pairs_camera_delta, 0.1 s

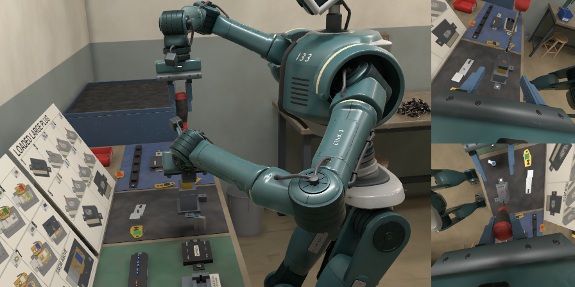R -87 -94 1191, 6 95 30, -99 10 -11, 29. L -71 69 1144, -8 29 95, 99 -8 11, 77. Base. Camera 554, -4 -95 -31

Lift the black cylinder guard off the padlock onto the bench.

R: position x=+0 y=+4 z=+1 rotation rx=-1.3 ry=-28.1 rz=-9.8 grip=-29 | L: position x=+0 y=+0 z=+0 | base forward=+0 left=+0 turn_left=+0.0
